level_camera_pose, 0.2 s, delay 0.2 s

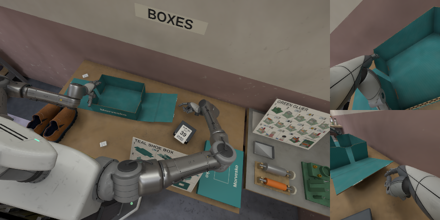R 225 983 476, -43 89 -17, -26 5 96, 0, tips 27 85 102, 31 119 131, 5 43 71, -11 41 64. L -408 947 568, -2 100 -5, -7 -5 -100, 104, tips 6 39 115, 29 -155 104, 4 -169 105, -19 -156 105. Base. Camera 1062, 8 89 45, 100 -9 0
R556746369457589483474505596000t500500500i500500500m500500500r500500500 L398737392498600495493495400104t500500500i500500500m500500500r500500500 B500500500

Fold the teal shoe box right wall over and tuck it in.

R544749372448584485474501597000t500500501i501500500m500500499 L398738392497600492493491401104m501507508r500501501
